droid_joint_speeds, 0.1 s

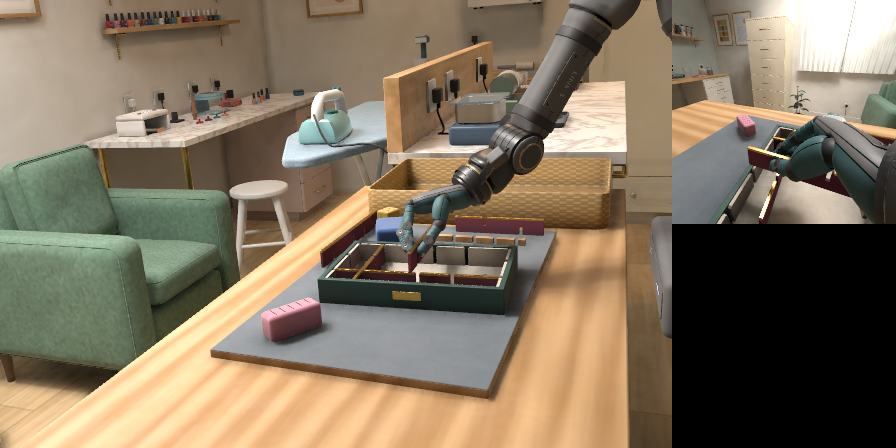R joints 30 27 34 129 129 29 -111, 494 150 84, 10 71 -70, 100 -5 8, 0, tips 13 33 104, 18 45 106, 3 46 105. Torso joints 523. Base. Camera 253 1054 409, 36 -89 -29, -93 -35 -8

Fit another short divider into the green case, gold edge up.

[0.00, 0.08, -0.03, -0.03, -0.07, 0.01, -0.02, 1.00, 0.000, 0.000, 0.000, 0.000, 0.000, 0.000, 0.000, 0.000, 0.000, 0.000, 0.000, 0.000, 0.00]
